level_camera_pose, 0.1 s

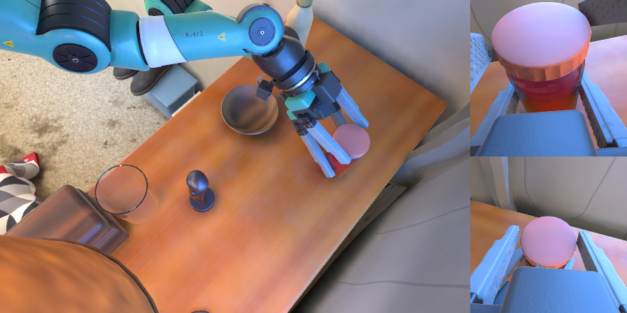R 206 477 232, 69 59 -41, -51 1 -86, 67. L 212 554 224, 54 50 -68, -79 0 -62, 60. Base. Camera 600, 1 92 38, 100 -1 0
R551619308569559459449501414067 L553639306554550432421500438060 B500500500

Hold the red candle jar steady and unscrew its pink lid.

R551619308569559457447500415052 L553639306554549432421500438051
